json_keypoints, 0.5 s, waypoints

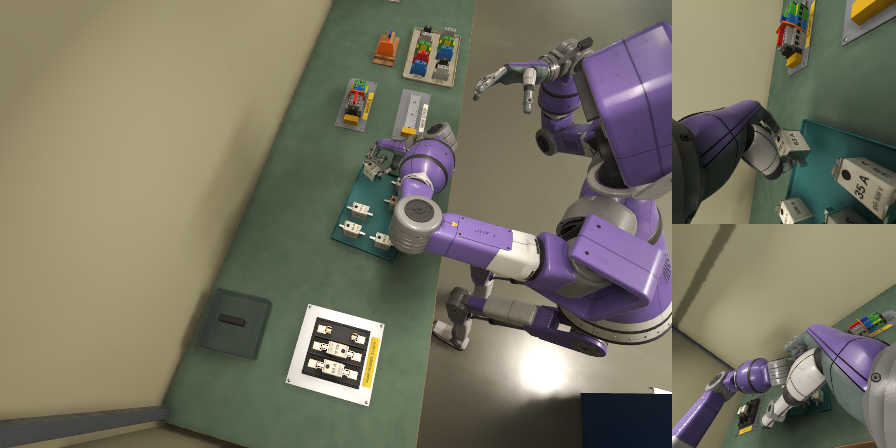R 374 -117 322, -13 97 -21, 99 14 -1, 96, tips 15 -12 123, 21 106 124, 4 106 125, -13 107 122. L 573 83 77, 15 53 -84, -96 27 0, 19, tips 17 -32 122, 14 -87 122, 6 -43 68, -10 -41 60. Base. Camera 335 645 941, 24 -36 -90, -80 -60 3
{"right": {"points": [390.4, -233.2, 348.0, 316.8, -124.9, 322.6, 431.8, -109.2, 321.8], "thumb": [14.9, -12.0, 123.1], "index": [21.1, 105.6, 124.2], "middle": [3.9, 106.3, 125.3], "ring": [-12.5, 106.7, 121.6]}, "left": {"points": [554.8, 19.6, 177.3, 553.9, 87.9, 76.7, 591.2, 77.3, 76.7], "thumb": [17.0, -31.6, 121.8], "index": [13.8, -87.3, 122.4], "middle": [6.3, -43.5, 67.9], "ring": [-10.3, -40.5, 60.1]}, "base": [0.0, 0.0, 0.000]}

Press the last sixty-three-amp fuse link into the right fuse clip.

{"right": {"points": [390.2, -232.9, 348.1, 316.6, -124.7, 322.7, 431.5, -109.0, 321.9]}, "left": {"points": [545.9, 106.9, 240.1, 544.9, 173.2, 139.3, 568.4, 169.4, 139.4], "thumb": [21.0, -72.5, 98.8], "index": [26.0, -17.9, 89.4], "middle": [6.3, -43.5, 64.0], "ring": [-10.4, -42.1, 56.9]}}
